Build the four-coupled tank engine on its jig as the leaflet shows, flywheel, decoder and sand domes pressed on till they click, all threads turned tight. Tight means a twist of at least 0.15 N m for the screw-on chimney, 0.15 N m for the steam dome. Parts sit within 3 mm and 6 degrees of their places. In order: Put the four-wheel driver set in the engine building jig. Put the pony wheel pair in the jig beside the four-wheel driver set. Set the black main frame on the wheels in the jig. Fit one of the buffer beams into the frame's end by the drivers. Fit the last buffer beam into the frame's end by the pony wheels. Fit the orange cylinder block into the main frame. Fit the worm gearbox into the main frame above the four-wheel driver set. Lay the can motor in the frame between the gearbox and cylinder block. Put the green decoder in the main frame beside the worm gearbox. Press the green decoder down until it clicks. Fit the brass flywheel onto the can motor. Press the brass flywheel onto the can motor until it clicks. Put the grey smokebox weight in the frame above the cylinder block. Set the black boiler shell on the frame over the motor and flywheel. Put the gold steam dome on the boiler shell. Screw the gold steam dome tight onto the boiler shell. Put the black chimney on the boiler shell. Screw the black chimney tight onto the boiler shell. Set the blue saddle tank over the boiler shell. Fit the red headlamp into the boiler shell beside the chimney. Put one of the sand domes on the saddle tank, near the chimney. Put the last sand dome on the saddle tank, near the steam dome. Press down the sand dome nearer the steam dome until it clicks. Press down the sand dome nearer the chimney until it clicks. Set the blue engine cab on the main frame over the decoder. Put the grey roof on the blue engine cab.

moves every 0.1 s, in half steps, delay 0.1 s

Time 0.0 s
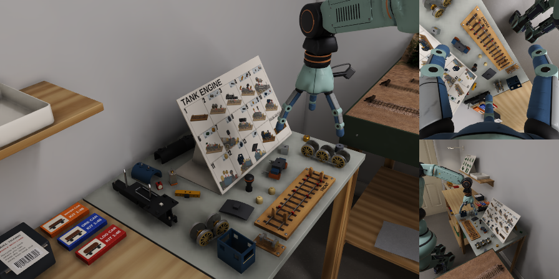C531 R557621472500600501473501404142t500418647i571541647m429541647e589538393

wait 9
R496502497
R481510489500492500500
R461520478500484500500
R437534464500476500500
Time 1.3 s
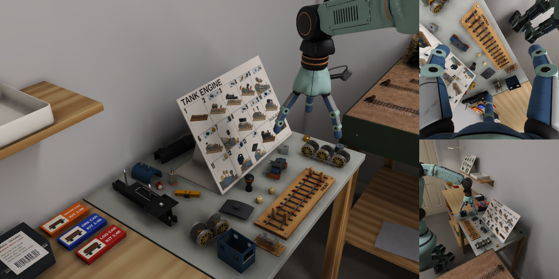C531 R553623469500600501479501402142t500418647i571541647m429541647e589539392

R416546453500468500500
R407550446500464500500
R403552445500464500500
R403552445498464502500
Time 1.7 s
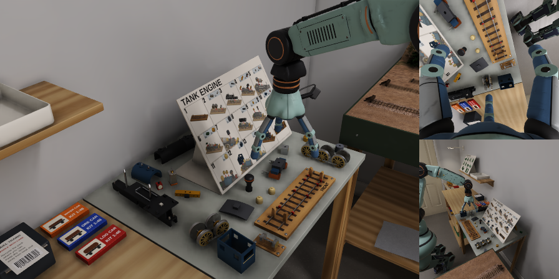C531 R530636457501600501508501400142t500418647i571541647m429541647e583540393

R403552445498464502500
R405554445500464502500
R403558445500462502500
R407560448500460502500
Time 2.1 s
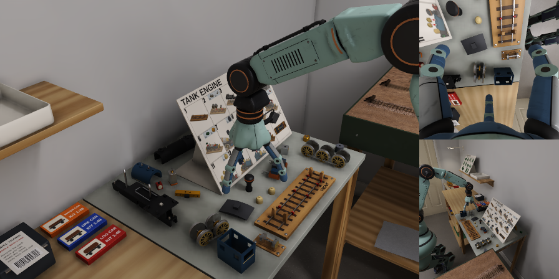C531 R512646446501600501532500405142t500418647i571541647m429541647e572546396

R412564450500460502500
R427568459498464502500
R446568470498468502500
R468556485500478502500
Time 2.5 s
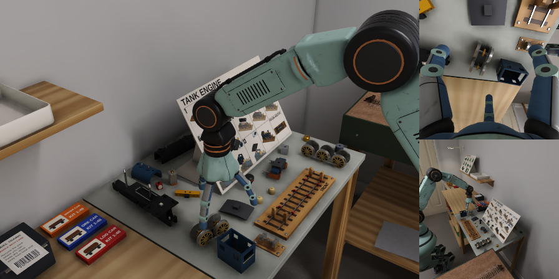C531 R495662437501600500558499419142t500418647i571541647m429541647e560554398

R487540494500490502500
R498520500
R500506500
R500500500
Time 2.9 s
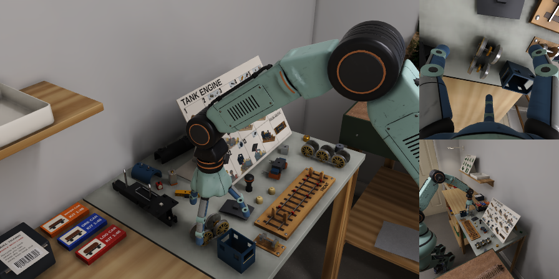C531 R494666436500600500560500420142t500418647i571541647m429541647e557556399

hold
Rt500505500i496498500m504498500
Rt500511502i488493503m512493503
Rt500511503i475485506m525485506
Rt500513502i475485504m525485504
Rt500510501i476486502m524486502
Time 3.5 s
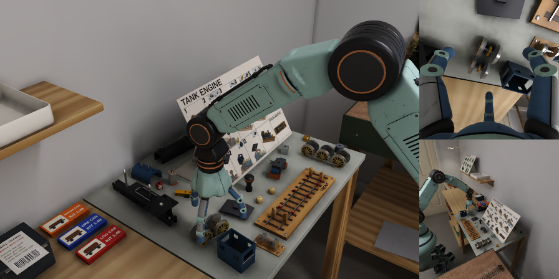C531 R494666436500600500560500420115t500429649i554531651m446531651e557556399

Rt500508500i483491499m517491499
Rt500509499i487493497m513493497
Rt500510498i491495496m509495496
Rt500511497i492495496m508495496
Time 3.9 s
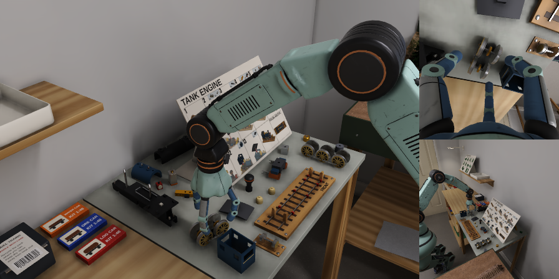C531 R494666436500600500560500420072t500442649i532519650m468519650e557556399

hold
Rt500504499
hold
hold
R499514496502498502500
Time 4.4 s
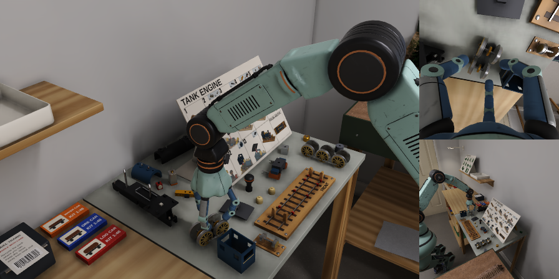C531 R494666436500600500560500420056t500451647i526515647m474515647e557556399

R497528491
R499536494
R498538498
R498532500
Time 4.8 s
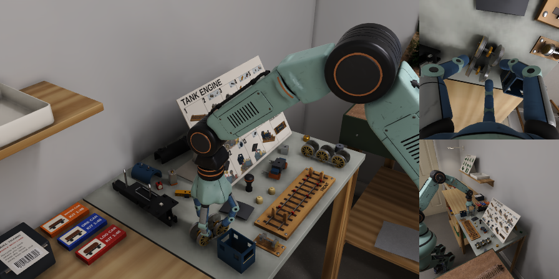C531 R494672435499600501561501421056t500451647i526515647m474515647e554558400

R500524500
R500512500
hold
hold
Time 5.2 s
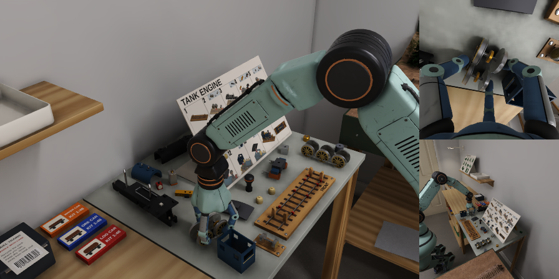C531 R494676435499600501561501421056t500451647i526515647m474515647e553560401

Rt500510500
Rt500508501
Rt500507501
Rt500507501
Rt500508501
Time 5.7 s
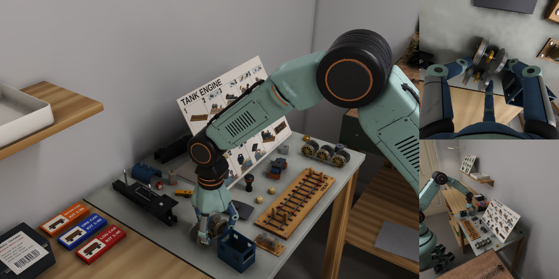C531 R494676435499600501561501421052t500459648i526515647m474515647e553559401

Rt500509500
Ri501498499m500497499
Ri501496499m499495499
Ri501493498m500493498
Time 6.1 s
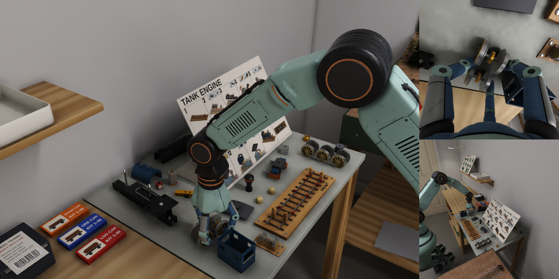C531 R494676435499600501561501421051t500462649i526518647m474518647e553559401

Ri500493499
hold
hold
Ri499499501m501498501
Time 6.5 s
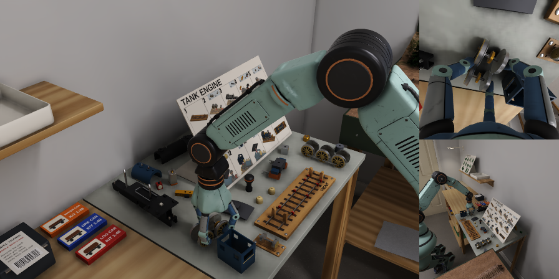C531 R494676435499600501561501421051t500462649i527516646m473516646e553559401

Ri498498501m502497501
Rm502496501
Ri498496500m502495500
Ri498494499m502494499
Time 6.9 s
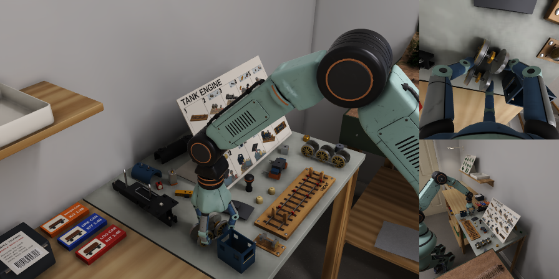C531 R494676435499600501561501421051t500462649i526516647m474516648e553559401

R502496500500504500500m502493498
R502484502500510500500
R505472507500522500500
R510468512500544500500
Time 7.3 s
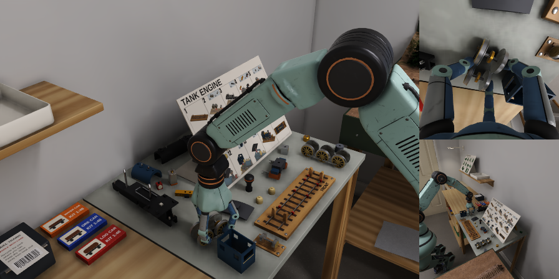C531 R494674436499600500556501417050t500461649i526515647m474515647e555558400

R517468519500564500500
R526474528500572500500
R533480535500576500500
R537486538500578500500
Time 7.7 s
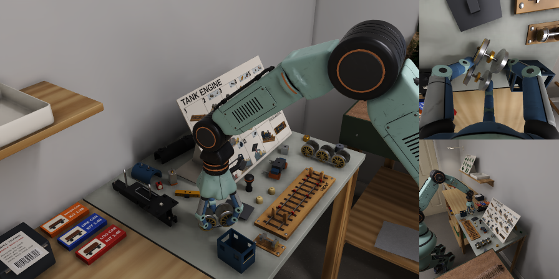C531 R499668441499600501512501401050t500461649i526515647m474515647e559555401

R540486540500578500500
R546484543500578500500
R550482544500578500500
R554478543500576500500
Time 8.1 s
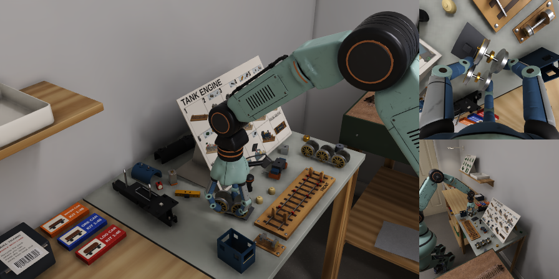C531 R508665450499600500454500411050t500461649i526515647m474515647e564552403

R559478537500576500500
R566484534500578500500
R570490533500578500500
R572496531500578498500
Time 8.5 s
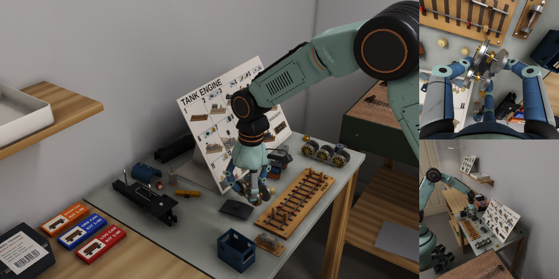C531 R522661458498600501412499452050t500461649i526515647m474515647e571548404

R573498527500578498500
R571500523500578500500
R566504520500576500500
R558510517498576500500
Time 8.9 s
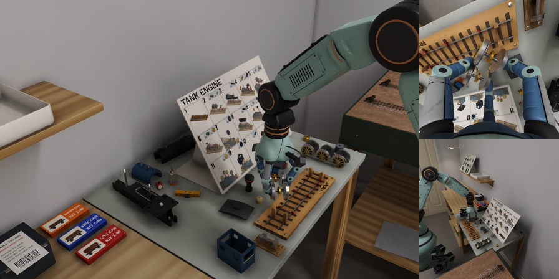C531 R538661464498600501400498509050t500461649i526515647m474515647e577546404

R547518511498572500500
R534526505500562498500
R518528503500544498500
R508526501500524500500
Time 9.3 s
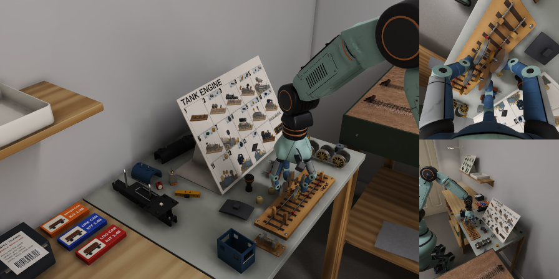C531 R547666466499600501417498556050t500461649i526515647m474515647e578547407

R502520500500510500500
hold
hold
R500498500
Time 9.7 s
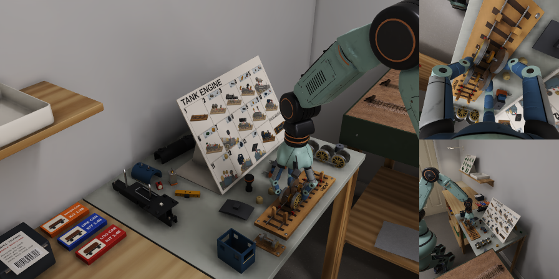C531 R547670466499600501422498562050t500461649i526515647m474515647e577548408

hold
R500500502
R498502502496498497500
R498504502
R498506502498498498500
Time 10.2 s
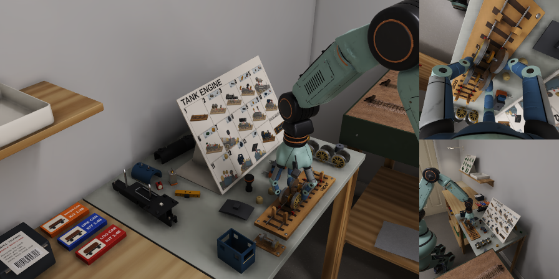C531 R547670466500600500421500562050t500461649i526515647m474515647e576548409

R500506500
R500504498
R500504498
R500504500
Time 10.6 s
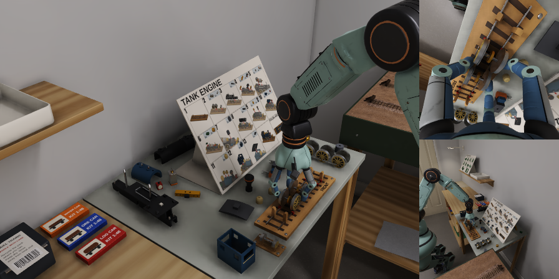C531 R547672466500600499421501561050t500461649i526515647m474515647e576549410

R502504500
R502502500
R500500500
hold
hold
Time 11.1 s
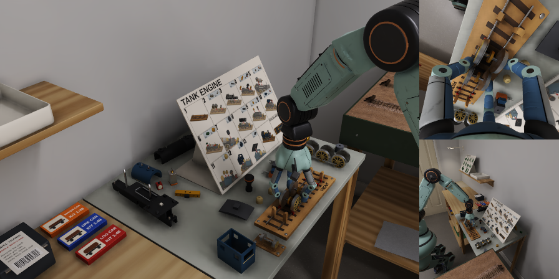C531 R547672466500600499421501561051t500460649i526515647m474515647e575549410

R500498500
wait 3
R500500500t500504500i500500499m500501500
Rt500499500i499500500m501500500
Rt500498500i502501500m498501500
Rt500496499i504501500m496501500
Rt500492499i511505500m490505500
Rt500493498i512507500m488507500
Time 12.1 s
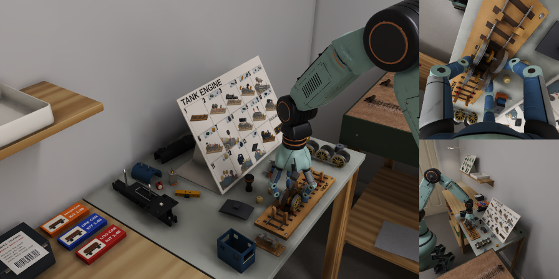C531 R547672466500600499421501561060t500456649i530517647m470517647e575549410

Rt500498498i509505499m491505499
hold
Rt500502499
Rt500502500
R500488500
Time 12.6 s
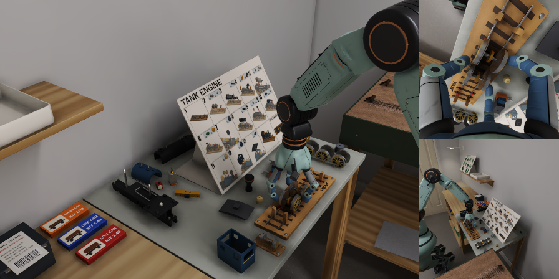C531 R547672466500600499421501561074t500454647i539522646m461522646e575549410

R500468500t500501500
R500458498
R496460497
R486470484m501500500
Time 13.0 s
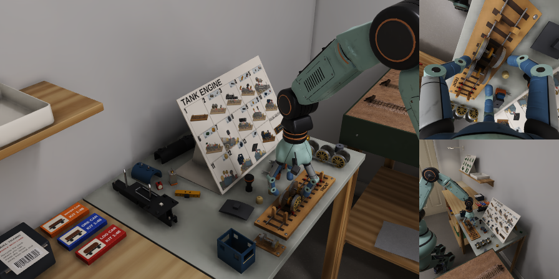C531 R547665466500600499421501561074t500455647i539522646m461522646e578546406

R467482461
R451492436
R440494416
R437496408500502500500
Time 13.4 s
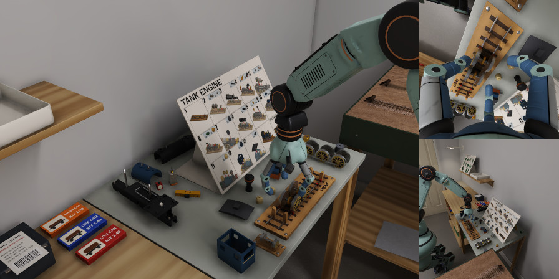C531 R539662455500600500421501561074t500455647i539522646m461522646e577544399

R439498410
R445504421500500502500
R457510437500500502500
R472518457
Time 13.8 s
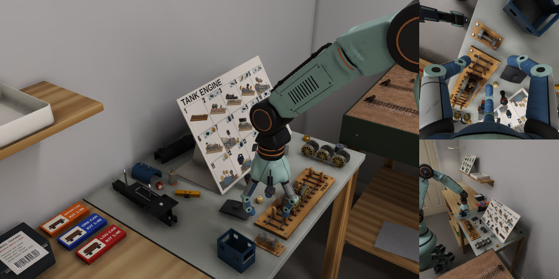C531 R526662437500600501421500562073t500455647i539522646m461522646e576543393

R487522480
R495518493
hold
hold
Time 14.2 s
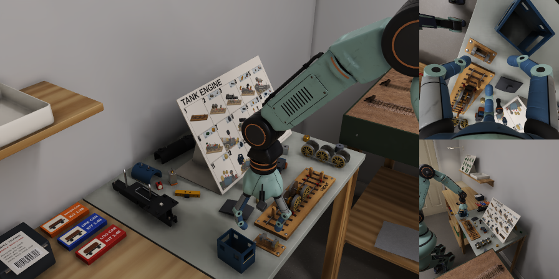C531 R523666433500600500422500562073t500455647i539522646m461522646e574544393

hold
hold
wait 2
Rt500485500i485492501m514492501
Ri490495504m510494504
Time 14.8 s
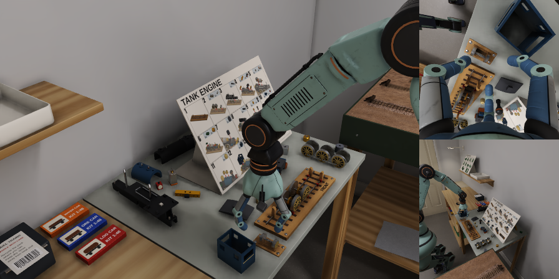C531 R523666433500600500421500562072t500452647i537521647m464521647e574544393

Ri490494504m510494504
Ri488493501m512493501
Ri485491499m515491499
Ri483490497m517490497
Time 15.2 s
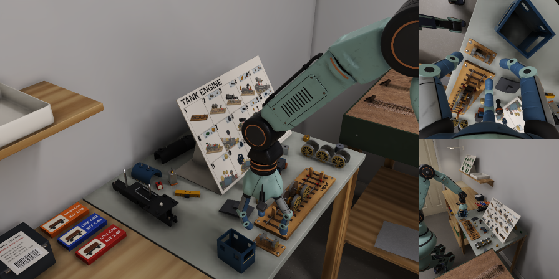C531 R523666433500600500421500562052t500441647i519511649m481511649e574544393

Ri487493497m512493497
hold
hold
hold
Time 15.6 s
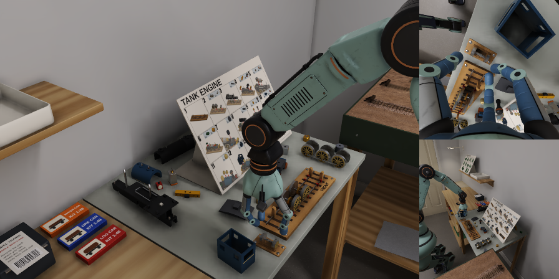C531 R523666433500600500421500562038t500441647i509506647m490505647e574544393

R500516500
R500534500
R500544500m501500500
R500546498
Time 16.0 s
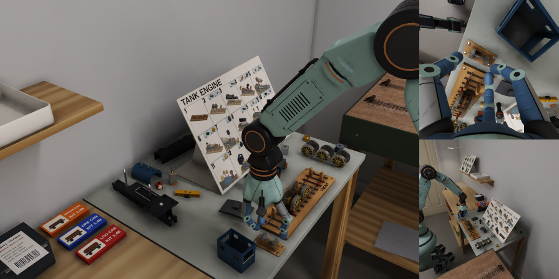C531 R523672433500600500422500562037t500441647i509505647m491505647e570546396

R500538498
R500528500
R500514500
hold
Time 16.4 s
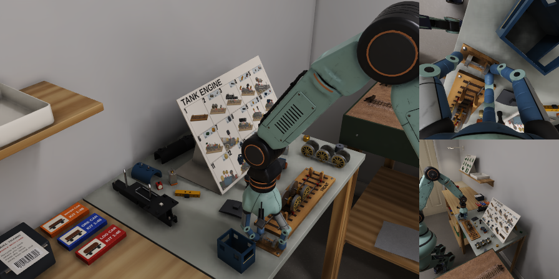C531 R523678432500600500422500562037t500441647i509505647m491505647e567549398

R500500500
hold
Rt500511500
hold
Rt500511500
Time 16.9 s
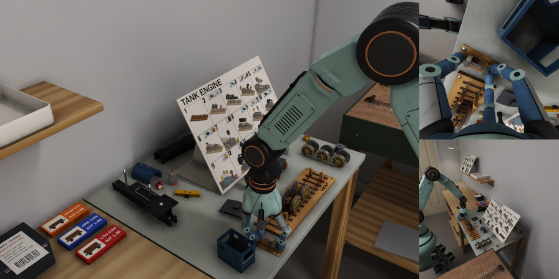C531 R523678432500600500422500562032t500449647i509506647m492506647e567549398

Rt500511499i500499500
Rt500511499m500498500
Ri500497499m500496499
Ri500494498m500494498
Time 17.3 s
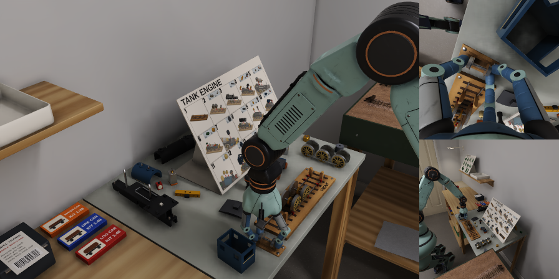C531 R523678432500600500421500562031t500452647i509507647m491507647e567549398

Ri499493498
Ri498493498m501494498
Ri498493497m501493498
hold
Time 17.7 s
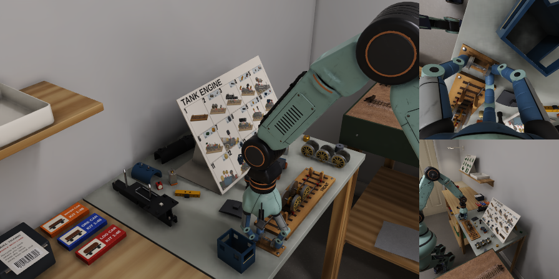C531 R523678432500600500421500562030t500451647i508506647m491506647e567549398

hold
R500484500
R503470505
R515462520
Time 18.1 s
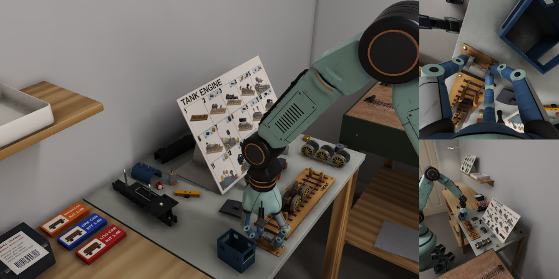C531 R524674433500600500421500562030t500451647i508506646m491506647e569547397

R528460541
R541454561
R551446576
R558450586
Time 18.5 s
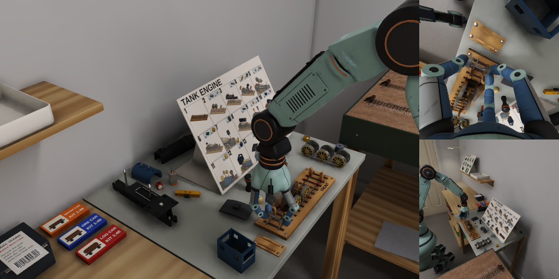C531 R533663448499600500421499562030t500451647i508506646m491506647e576544397

R559460590502500500500
R563478594
R565494595
R566500597
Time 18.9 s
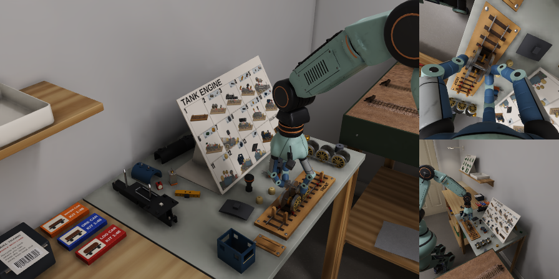C531 R548659468499600500421499562030t500451647i508506646m491506647e580545404

R568504597
R563512590
R557520581
R541528561
